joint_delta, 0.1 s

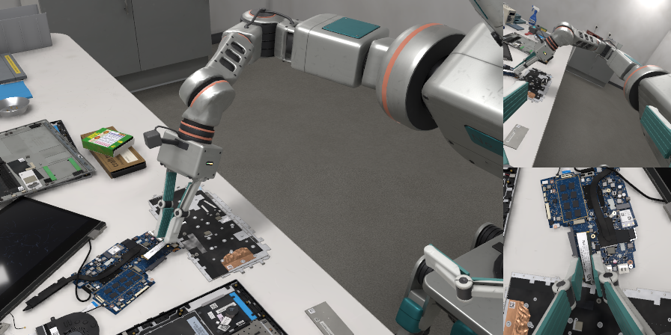R joints -40 112 80 114 -122 75 10, 717 -356 40, 46 15 -87, 32 -95 1, 15. L joints 73 31 -2 129 -90 89 -33, 505 107 275, -8 -99 -7, -96 6 27, 144. Torso joints 63. Camera 989 398 662, -44 -73 -53, -85 53 -2

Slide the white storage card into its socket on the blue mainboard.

R496506500489509494491497
